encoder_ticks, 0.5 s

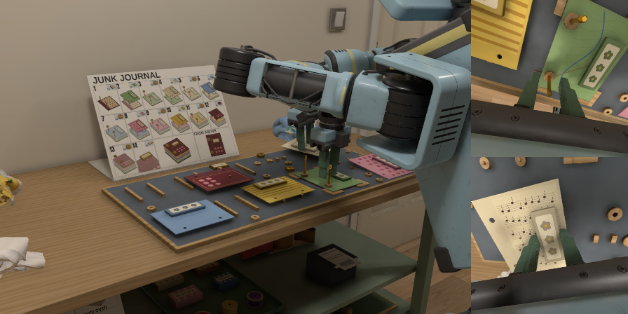R joints 124 3 -108 62 98 -83 46, 595 -36 54, 0 -13 -99, -19 97 -13, 33. L joints 127 31 -106 126 -92 76 -78, 373 97 58, 0 0 -100, 12 -99 0, 31. Torso joints 378. Base. Camera -486 1040 514, 76 -57 -32, -59 -81 3
3453,2085,820,2748,3167,1106,2573,33,3488,2398,843,3486,1001,2917,1161,31,378,0,0,2048

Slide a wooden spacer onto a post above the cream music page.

3487,2109,841,2822,3182,1088,2396,29,3552,2548,868,3508,1075,2966,1067,31,377,0,0,2048
